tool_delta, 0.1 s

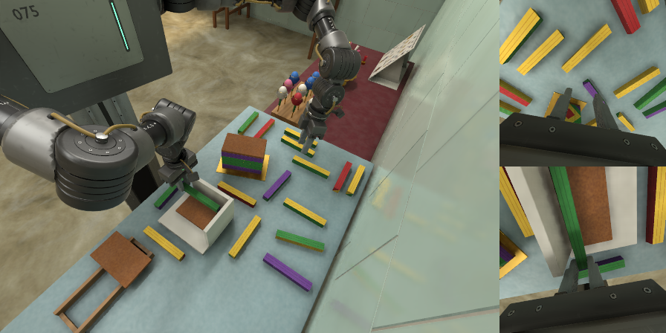R -179 665 433, 0 100 0, -56 0 -83, 17. L 220 605 571, -13 98 -12, 6 -11 -99, 40. Base. Camera 741, 4 79 61, 100 -5 0

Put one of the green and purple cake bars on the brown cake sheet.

R500500500500500500497 L543450501508507539500
